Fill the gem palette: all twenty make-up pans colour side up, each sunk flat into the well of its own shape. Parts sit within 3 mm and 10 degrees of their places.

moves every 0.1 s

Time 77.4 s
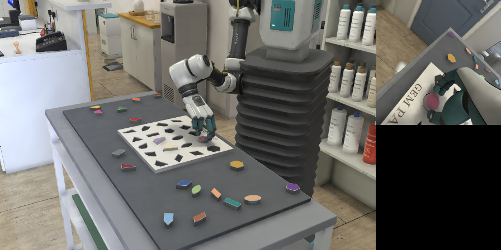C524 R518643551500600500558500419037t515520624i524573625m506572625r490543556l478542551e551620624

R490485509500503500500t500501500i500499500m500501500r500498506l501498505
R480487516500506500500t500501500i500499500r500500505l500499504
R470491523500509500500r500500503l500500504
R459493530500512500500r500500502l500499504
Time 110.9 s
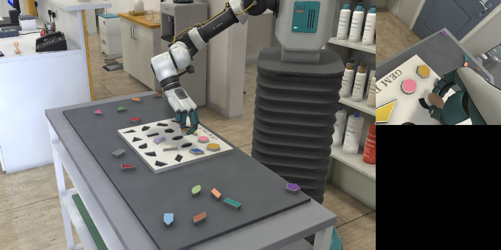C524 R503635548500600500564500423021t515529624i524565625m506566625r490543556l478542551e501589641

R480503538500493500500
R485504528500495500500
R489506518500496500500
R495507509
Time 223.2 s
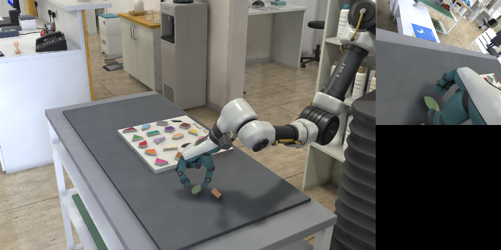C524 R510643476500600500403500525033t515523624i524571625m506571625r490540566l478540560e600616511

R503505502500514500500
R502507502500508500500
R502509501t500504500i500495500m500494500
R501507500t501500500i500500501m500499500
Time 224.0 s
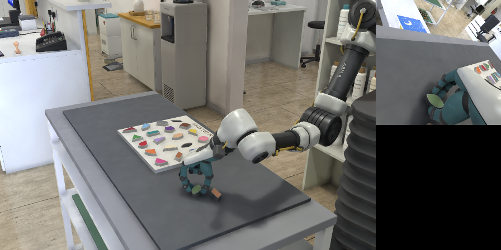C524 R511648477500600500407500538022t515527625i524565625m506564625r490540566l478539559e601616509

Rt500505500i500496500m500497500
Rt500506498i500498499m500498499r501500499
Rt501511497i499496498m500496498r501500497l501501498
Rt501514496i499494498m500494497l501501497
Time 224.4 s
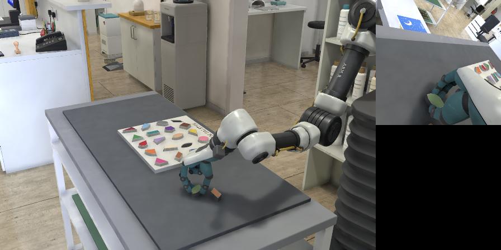C524 R511648477500600500407500538018t515530624i524563625m506563625r490540564l479539558e601616509

R502496500r500500497
R502493500i499493498m500493497r500500497l501500498
R501488500r500500497l501500498
R501484500r500500497l500500498
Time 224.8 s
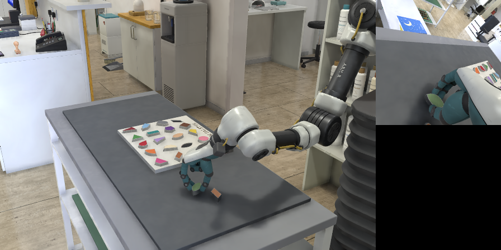C524 R511645477500600500407500538017t515530624i523563625m507562625r490540561l479540555e601616509

R501483503500501500500
R500484509500502500500t501513496m499494498r500500497l500500498
R499485521500504500500
R498488533500506500500r500501498l500501498
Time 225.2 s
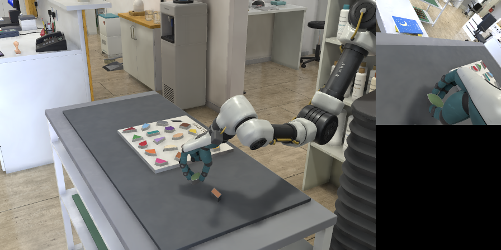C524 R510640482500600500409500541017t515530624i523563625m506562625r491540558l479540553e599616511

R496490547500508500500
R495492559500510500500
R494493566501511500500r499501499l500501499
R494493568501512500500
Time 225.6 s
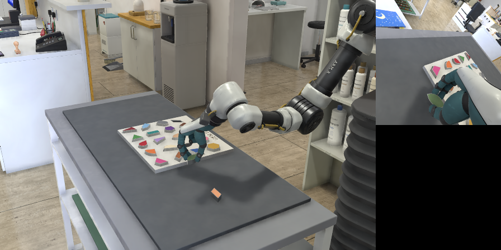C524 R508637506500600500415500553017t515530624i523563625m506562625r490541557l478541552e594616530

R494493567500512500500
R494493568500512500500r500501499
R495495563500511500500
R496498556501510500500
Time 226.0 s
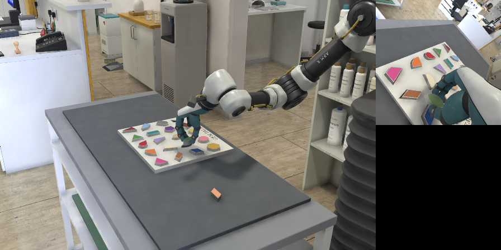C524 R505636532500600500425500566017t515530624i523563625m506562625r490542556l478541551e589607559

R497501543501508500500
R497503531500506500500
R498506518
R500508508
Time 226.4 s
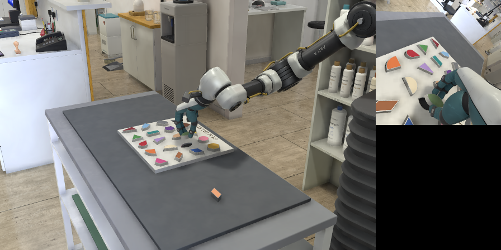C524 R504638544500600500430500571017t515530624i523563625m506562625r490542556l478541551e588597574

R501507501
R501504499
hold
hold
hold
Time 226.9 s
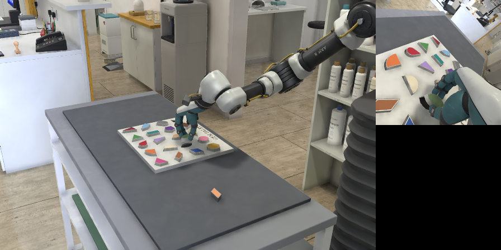C524 R504640544500600500430500571017t515530624i523563625m506562625r490542556l478541551e589599573

R501501499500499500500
R501504498500498500500
R501508498
R501510499
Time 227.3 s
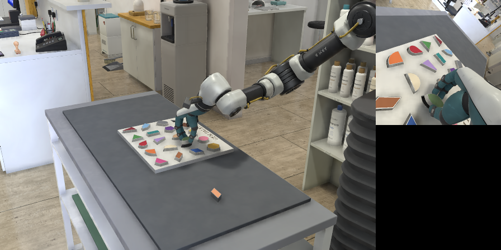C524 R504643544500600500429500570017t515530624i523563625m506562625r490542556l478541551e589600572

R501508499
R501505499
R500502499
R501502500
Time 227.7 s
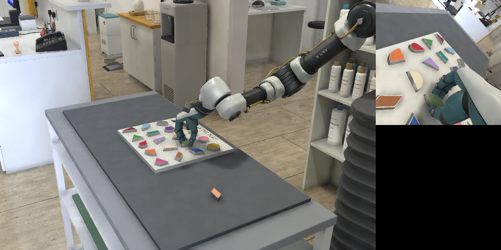C524 R504646544500600500429500570017t515530624i523563625m506562625r490542556l478541551e590602571

hold
hold
Rt500509498i499495499m500495499r500501500
R501498500t500503499i500498499m500498499r500501500
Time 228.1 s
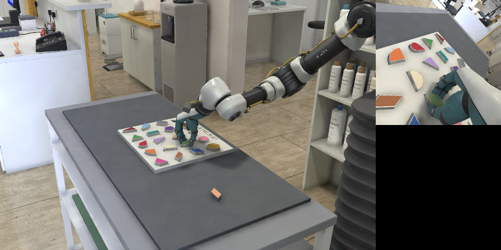C524 R504646544500600500429500570017t515530624i523563625m506563625r490543556l478541551e591602571

R501497499t500499500i500501500m500501500r500499500
R501495499t500497500i500503500m500503500r500499500
R500491499t500497500i500504500m500504500
R501486499501499500500
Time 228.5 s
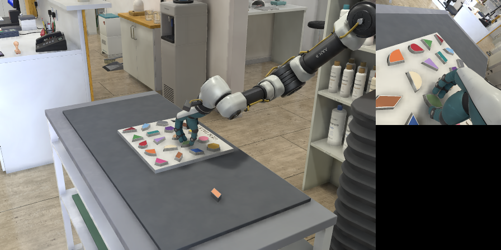C524 R504644544500600500429500570024t515527624i523567625m506566625r490542556l478541551e590601571

R502484494500497500500m500502500r500499502l500499501
R504484486500493500500t500499500i500501500m500502500r500499504l501497503
R507488475500488500500t500499500l501498505
R510490464500482500500i500501500r500499506l500500504
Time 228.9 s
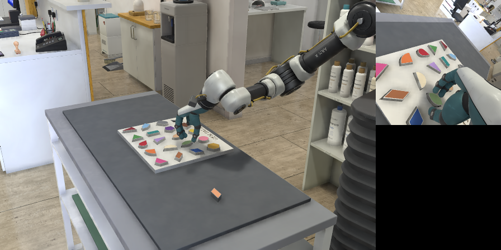C524 R506639537500600500421500561027t515526624i524568625m506568625r490541560l479539555e590600572

R514493453500476500500t500499500l500500503
R516493444500472500500r500500504l501499502
R517493439500470500500r500500502l501499502
R517494439500469500500r500500502l500500502
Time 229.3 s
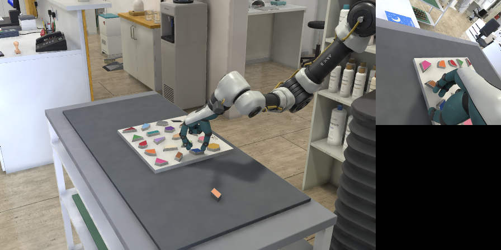C524 R512636515500600501403500526028t515525624i524569625m506568625r490540565l479538558e595610560

R517495440500469500500
R517496440499469500500
R517498440499469500500
R517500441500469501500
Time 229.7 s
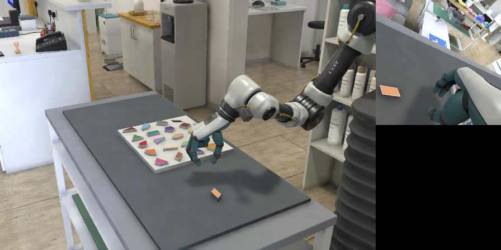C524 R518636491500600500401500483028t515525624i524569625m506568625r490540566l478539559e600618542

R516502447500473501500
R514503455500477500500
R510505467499482500500
R507507477499488500500
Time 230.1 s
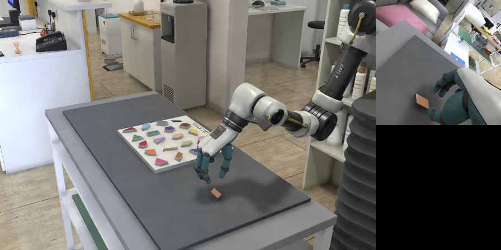C524 R523638474500600500411500455028t515525624i524569625m506568625r490540566l478539559e604621528

R505509488500494500500
R503508496
R501505500
hold
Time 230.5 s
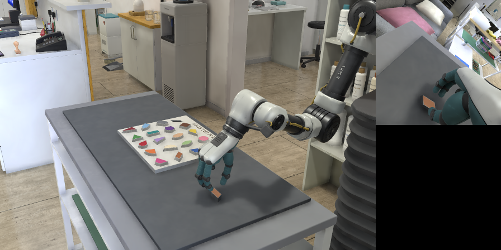C524 R523641472500600500412500452028t515525624i524569625m506568625r490540566l478539559e606621526

hold
hold
R503504500
R503509500500499500500
R503513500
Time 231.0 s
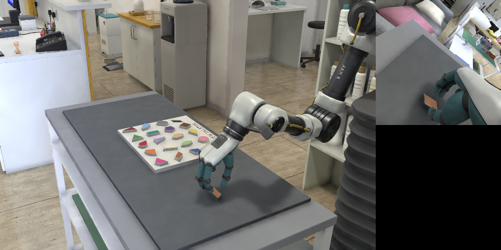C524 R524643472500600500412500452028t515525624i524569625m506568625r490540566l478539559e607622526

R501512500t500504500i500495500m500495500
R501509500i500491500
R501504499t500504500i500496500m500495500
R501501499t500504500i500496500m500495500
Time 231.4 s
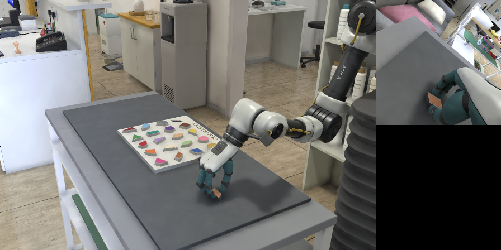C524 R524647472500600500413500451018t515529624i524562625m506564625r490540566l478539559e608622527

R501500500i500497500
Rt500503500
Ri500500499m500499499
Rt501508498i499498499m500497498r500501498l501501498
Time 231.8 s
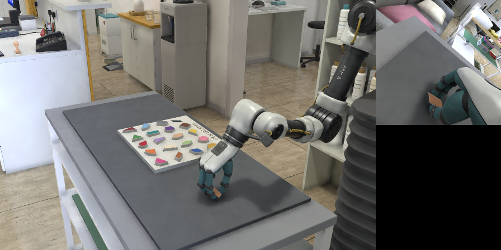C524 R524648472500600500413500451015t515530624i524561625m506561625r490540566l478539559e608622527

Rt501513496i499495498m500494497r500500497
Rl501500497
R501497499t501513496i499493498m500493498r500500497l500500498
R501493499r500500497l500500498
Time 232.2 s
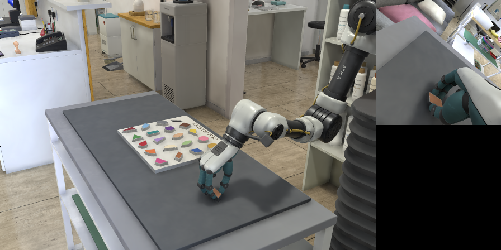C524 R524648472500600500413500451013t516532624i524561625m506561625r491540563l479539556e608622527

R501488499l500500498
R501484500r500500497l500501498
R500483504499502500500
R499483510499505500500r499501497l500501498
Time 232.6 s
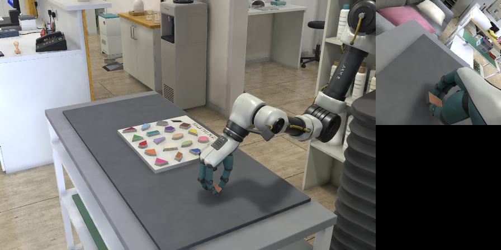C524 R524643473500600500412500452013t516532624i523561625m506561625r491540559l479540554e607622527

R496485520500510500500
R493488532500516500500
R490491546500523500500r500501498l500501498
R487493559500529500500
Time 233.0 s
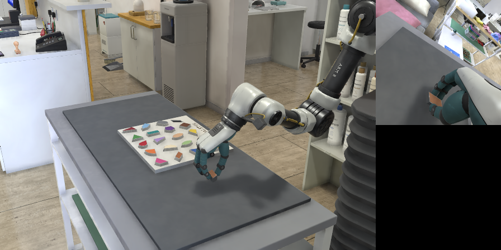C524 R521639485500600499404500472013t516532624i523561625m506561625r490541557l478541552e604620537

R485493565501533500500
R485493567501534500500r500502499
R485493567500534500500
R485493568500534500500
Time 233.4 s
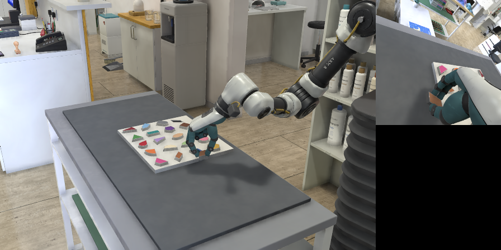C524 R515637512500600500401500517013t516532624i523561625m506561625r490543555l478542551e597612559

R484494568500535500500
R484494567501535500500
R484495567501535500500
R485496566500534500500
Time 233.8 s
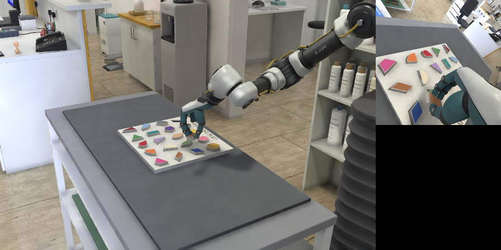C524 R508635539500600500420500561013t516532624i523561625m506561625r490543555l478542551e589594579

R484497567500534500500
R484497568500534500500
R484498568501534500500
R484499567501534500500
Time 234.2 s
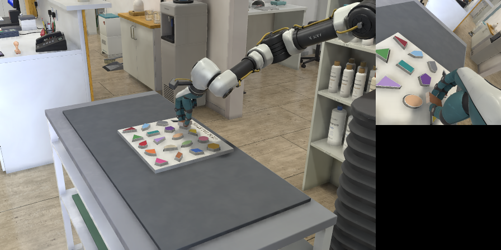C524 R501635567500600500457500590013t516532624i523561625m506561625r490543555l478542551e582576587

R485500563500532500500
R487502556500529500500
R492504544501523500500
R496507530501516500500
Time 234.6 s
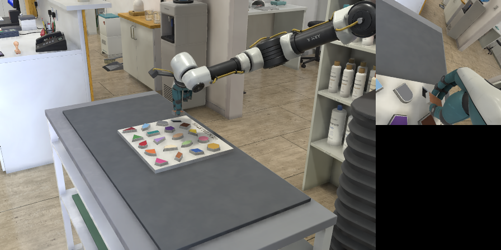C524 R496636590500600499496501600013t516532624i523561625m506561625r490543555l478542551e578581580

R498508517501509500500
R500509505
R502507499
R502503498
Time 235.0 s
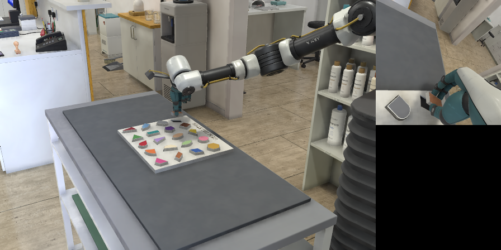C524 R495640594501600500504500600013t516532624i523561625m506561625r490543555l478542551e576585574

hold
hold
hold
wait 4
R502501499500499501500
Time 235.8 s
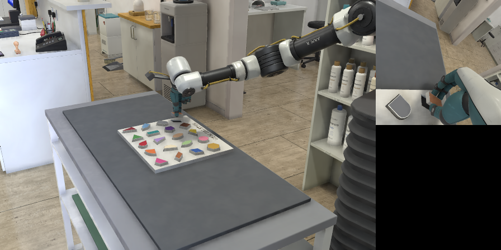C524 R495640594500600500503500600013t516532624i523561625m506561625r490543555l478542551e576585574

R502505498500498501500
R501508499
R501509499
R502507499
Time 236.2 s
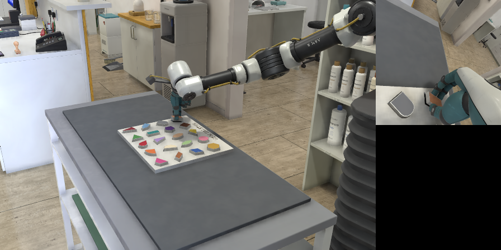C524 R495644594500600500502500600013t516532624i523561625m506561625r490543555l478542551e577587573

R502504499t500512496i499495498m499493496
R502502500
R502501499
R502500499
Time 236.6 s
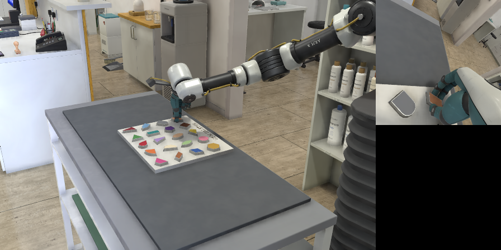C524 R495646594499600500502500600013t515532624i523561625m506560624r490543555l478542551e577588571

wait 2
R501498500t500506498i500497499m500497499
Rt500499500i500499500m500499500
R502496499t500498500i500502500m500502500
R502495499t500497500i500504500m500503500
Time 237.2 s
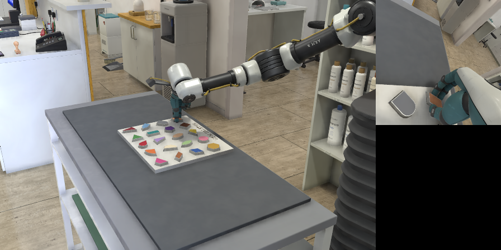C524 R495646594500600500502500600016t515530624i523561625m506561625r490543555l478542551e577588571

R502490500i500503500
R502485500t501500500i500501500
R502476500t500489500i500512500m500513500r500499502l500499501
R501470499t500488500r500498506l501498505
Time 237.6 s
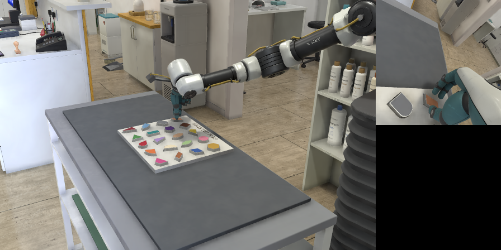C524 R495641594499600500502500600024t516527624i523566625m506566625r490543556l478542551e577585575

R502464499r500497506l500498504
R502461499t500496500i500504500m500504500r500499506l501499506
R502460500500500499500r500499505
R502462500r500501503l501500504
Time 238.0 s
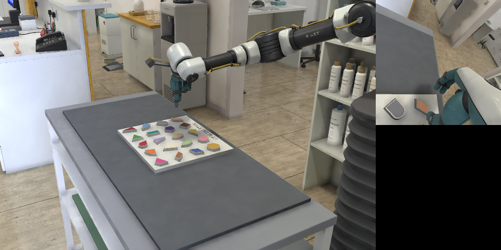C524 R495627594500600500502500600044t515517624i524576625m506577625r490540564l479539558e576574582

R502469499r500500502l500500502
R502477500
R502487500
hold
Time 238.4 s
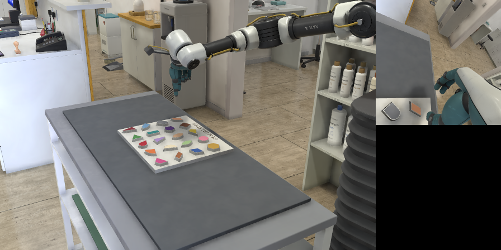C524 R494618594500600500502500600044t515517624i524577625m506577625r490540566l479539559e575563586

hold
hold
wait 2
R504498500
hold
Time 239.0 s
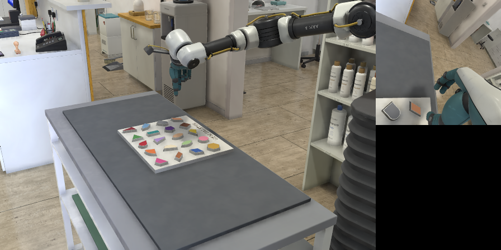C524 R495618594500600500502500600044t515517624i524577625m506577625r490540566l478539559e575563586

hold
R503498499
hold
hold
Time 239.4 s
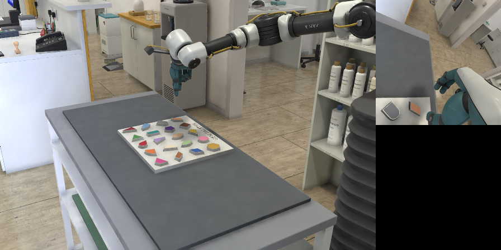C524 R495618594500600500502500600044t515517624i524577625m506577625r490540566l478539559e575561587

hold
hold
hold
hold
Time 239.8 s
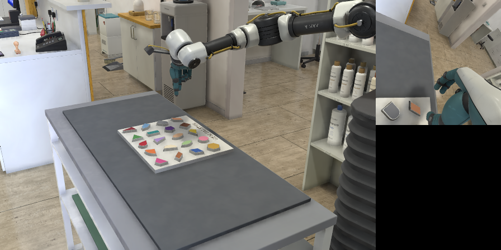C524 R495618594500600500502500600044t515517624i524577625m506577625r490540566l478539559e575561587

done
